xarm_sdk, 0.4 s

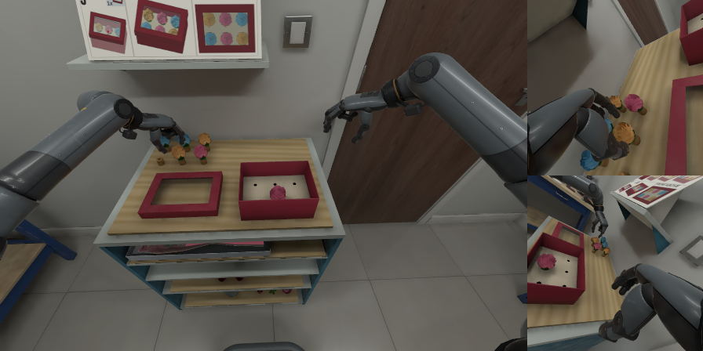R 621 -244 200, 9 15 -99, 53 83 17, 66, tips 17 5 123, 27 88 125, 6 88 125, -13 40 66. L 697 289 116, 14 -2 -99, -73 68 -12, 29, tips 17 -15 124, 26 -77 125, 6 -44 75, -13 -40 66. Base. Head -2 45. Camera 132 -2 521, 71 -2 -71, -3 -100 0
right.set_servo_cartesian([620.9, -243.8, 200.3, 170.1, -0.4, 147.7])
right.set_gripper_position(582)
right.move_thumb(16.5, 5.5, 123.4)
right.move_index(27.3, 87.7, 124.5)
right.move_middle(5.6, 87.6, 124.9)
right.move_ring(-13.1, 40.4, 66.4)
left.set_servo_cartesian([697.2, 288.8, 115.8, -173.3, 4.9, -132.5])
left.set_gripper_position(254)
left.move_thumb(16.9, -15.1, 123.9)
left.move_index(26.3, -76.9, 125.1)
left.move_middle(5.6, -43.7, 74.8)
left.move_ring(-13.1, -40.3, 66.4)
base.move(0.0, 0.0, 0.0)
head.move(-1.9, 45.0)

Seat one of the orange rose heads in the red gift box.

right.set_servo_cartesian([620.3, -244.0, 200.5, 170.1, -0.5, 147.7])
right.set_gripper_position(580)
right.move_thumb(16.6, 5.9, 123.4)
right.move_index(27.3, 87.3, 124.5)
right.move_middle(5.6, 87.2, 124.8)
right.move_ring(-13.3, 40.3, 65.9)
left.set_servo_cartesian([707.5, 287.5, 110.6, -173.2, 5.5, -132.2])
left.set_gripper_position(255)
left.move_thumb(16.8, -15.2, 123.9)
left.move_index(26.0, -76.4, 125.1)
left.move_middle(5.6, -43.4, 74.6)
left.move_ring(-13.2, -40.2, 66.5)
